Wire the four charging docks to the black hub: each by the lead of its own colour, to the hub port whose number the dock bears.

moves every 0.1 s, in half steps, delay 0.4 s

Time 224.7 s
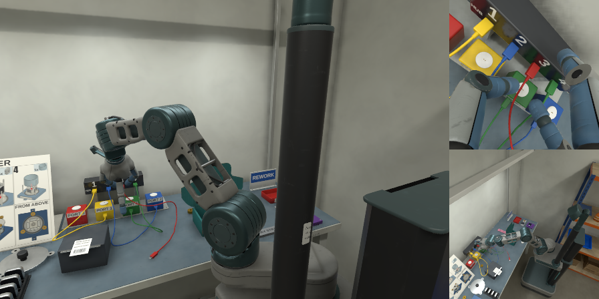C516 R403599481482581556594497535025t500478657i564500667m500522657r373500636e468529402

R525468464494464489500i492500498
R537468448494452487500i492500498e560458467
R544478442497446486500i492500497e566460463
R543490439501440486500i492500497
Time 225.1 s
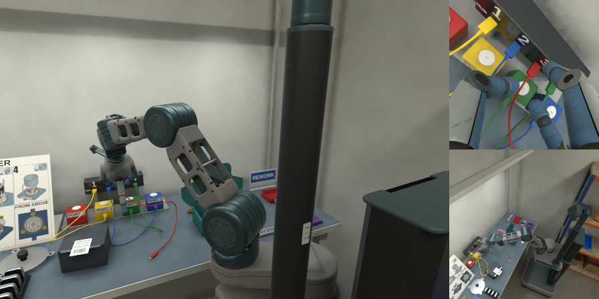C516 R403597479480582554591496540025t500478657i546500667m500522657r373500636e470528402

R545502438506440485500i493500497
R552506432508440484500i493500497
R552506426510440485500i493500496
R551508430511440483500i494500496
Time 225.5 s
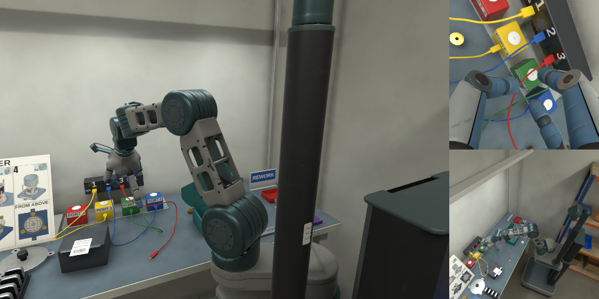C516 R410592468471585544571488570025t500478657i536500664m500522657r373500635e481519396

R550508432514442482500i495500497
R549508429512442479500i497500498
R547510435512444475500
R546516443511444472500
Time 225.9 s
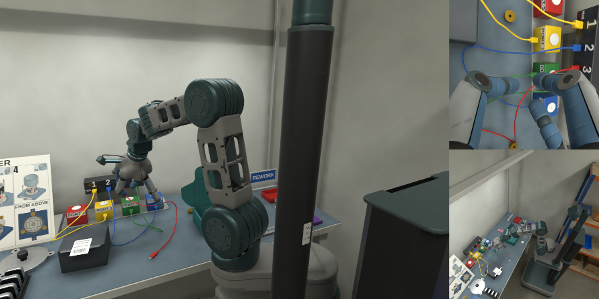C516 R422593451462586534526474593025t500478657i527500659m500522657r373500635e498513384

R541522449505444470500
R538528457501444470500
R537540465497446469500
R536550473495446468500
